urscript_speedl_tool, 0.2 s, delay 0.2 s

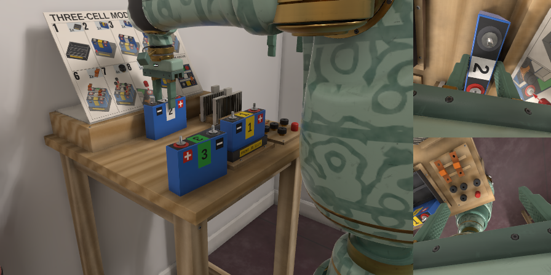R 219 118 959, 0 100 1, 79 0 62, 110. L -120 248 908, 0 100 0, -79 0 62, 40. Base. Camera 336, -1 36 93, 100 2 0

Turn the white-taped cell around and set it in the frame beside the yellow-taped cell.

speedl(in_tool([0.000, 0.000, 0.000, 0.00, 0.00, 0.00]), a=5) # right
rq_move(0) # right
speedl(in_tool([0.004, -0.002, -0.040, 0.00, 0.00, 0.00]), a=5) # left
rq_move(255) # left
set_base([0.000, 0.000, 0.00])
